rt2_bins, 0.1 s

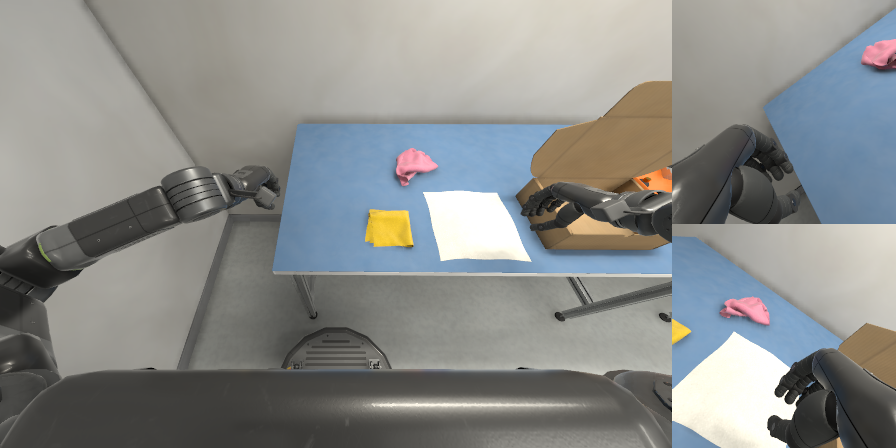R 368 -443 962, 10 10 -99, 100 1 10, 21, tips 15 29 124, 21 65 125, 4 65 125, -13 65 122, -28 67 109. L 442 157 943, 17 -14 -97, -97 14 -20, 20, tips 15 -30 124, 21 -65 125, 4 -64 126, -13 -65 122, -28 -66 109. Base. Head 0 54. Camera 81 -1 1374, 55 0 -83, 0 -100 0

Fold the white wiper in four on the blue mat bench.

0 128 129 128 128 128 128 199 128 128 128 128 128 128 128 128 128 128 128 128 128 128 128 128 129 128 128 128 128 202 128 128 128 128 128 128 128 128 128 128 128 128 128 128 128 128 127 128 128 128
